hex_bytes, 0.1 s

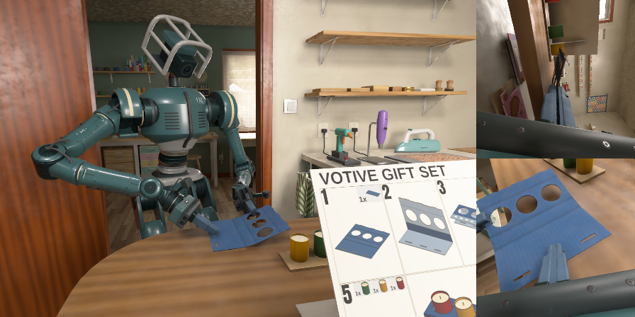R -76 345 763, 82 56 -13, -15 -1 -99, 0. L 45 338 884, 20 0 -98, -32 -94 -7, 1. Base. Camera 362, 0 18 98, 100 1 0

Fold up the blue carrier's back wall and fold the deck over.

800800800800800800FFF7FA83D8017FB7F78E6FED800800800
